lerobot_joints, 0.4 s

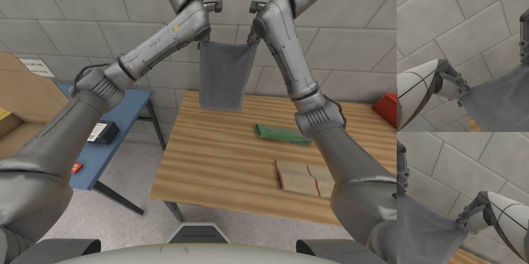R joints 64 35 -19 106 23 -98 49, 757 -212 396, 43 9 -90, 90 -15 41, 0, tips 18 47 133, 26 53 135, 4 55 137, -11 51 131. L joints 81 27 -45 92 32 -81 62, 783 -30 398, 40 -20 -90, -90 10 -42, 0, tips 18 -49 134, 25 -56 136, 6 -59 135, -11 -51 131. Torso joints 657. Base. Head 0 49. Camera 135 -1 553, 66 0 -75, 0 -100 0
{"right_j1.pos": 63.9, "right_j2.pos": 35.0, "right_j3.pos": -19.2, "right_j4.pos": 106.0, "right_j5.pos": 23.5, "right_j6.pos": -97.8, "right_j7.pos": 49.3, "right_grip.pos": 0, "right_thumb_x.pos": 18.1, "right_thumb_y.pos": 47.3, "right_thumb_z.pos": 133.3, "right_index_x.pos": 26.0, "right_index_y.pos": 52.7, "right_index_z.pos": 135.3, "right_middle_x.pos": 3.7, "right_middle_y.pos": 54.9, "right_middle_z.pos": 137.2, "right_ring_x.pos": -11.1, "right_ring_y.pos": 51.4, "right_ring_z.pos": 131.4, "left_j1.pos": 81.2, "left_j2.pos": 27.4, "left_j3.pos": -44.6, "left_j4.pos": 91.9, "left_j5.pos": 32.0, "left_j6.pos": -80.8, "left_j7.pos": 62.5, "left_grip.pos": 0, "left_thumb_x.pos": 18.3, "left_thumb_y.pos": -48.7, "left_thumb_z.pos": 133.7, "left_index_x.pos": 25.0, "left_index_y.pos": -55.7, "left_index_z.pos": 135.6, "left_middle_x.pos": 5.9, "left_middle_y.pos": -59.2, "left_middle_z.pos": 135.1, "left_ring_x.pos": -11.3, "left_ring_y.pos": -51.2, "left_ring_z.pos": 131.5, "t1.pos": 657.1, "forward.pos": 0.0, "left.pos": 0.0, "turn_left.pos": 0.0, "pan.pos": 0.1, "tilt.pos": 48.6}

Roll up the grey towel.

{"right_j1.pos": 63.9, "right_j2.pos": 35.0, "right_j3.pos": -19.2, "right_j4.pos": 106.0, "right_j5.pos": 23.5, "right_j6.pos": -97.8, "right_j7.pos": 49.3, "right_grip.pos": 0, "right_thumb_x.pos": 21.8, "right_thumb_y.pos": 77.7, "right_thumb_z.pos": 117.4, "right_index_x.pos": 18.9, "right_index_y.pos": 32.3, "right_index_z.pos": 124.8, "right_middle_x.pos": 5.5, "right_middle_y.pos": 40.8, "right_middle_z.pos": 129.4, "right_ring_x.pos": -11.1, "right_ring_y.pos": 51.9, "right_ring_z.pos": 131.4, "left_j1.pos": 81.3, "left_j2.pos": 27.4, "left_j3.pos": -44.6, "left_j4.pos": 91.9, "left_j5.pos": 32.0, "left_j6.pos": -80.9, "left_j7.pos": 62.5, "left_grip.pos": 0, "left_thumb_x.pos": 22.2, "left_thumb_y.pos": -80.2, "left_thumb_z.pos": 115.8, "left_index_x.pos": 20.7, "left_index_y.pos": -36.2, "left_index_z.pos": 125.7, "left_middle_x.pos": 5.6, "left_middle_y.pos": -48.9, "left_middle_z.pos": 130.1, "left_ring_x.pos": -11.3, "left_ring_y.pos": -52.0, "left_ring_z.pos": 131.5, "t1.pos": 657.1, "forward.pos": 0.0, "left.pos": 0.0, "turn_left.pos": 0.0, "pan.pos": 0.0, "tilt.pos": 48.6}
